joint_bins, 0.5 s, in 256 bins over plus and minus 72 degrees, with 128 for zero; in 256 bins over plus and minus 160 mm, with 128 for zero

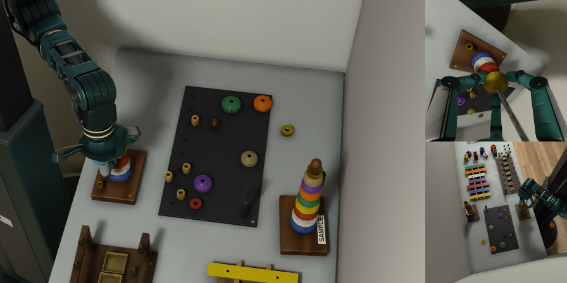R joints 118 -6 106 -8 -91 -141, 0 -216 117, 44 18 -88, 82 34 47, 43, tips 0 -28 151, 25 14 152, -28 16 152. Torso joints 830. Base. Camera -667 -820 1332, 52 28 -81, 49 -87 1

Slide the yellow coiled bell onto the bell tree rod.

130 130 129 128 126 126 82 128 123 129 138 134 131 119 134 131 128 128 128 128
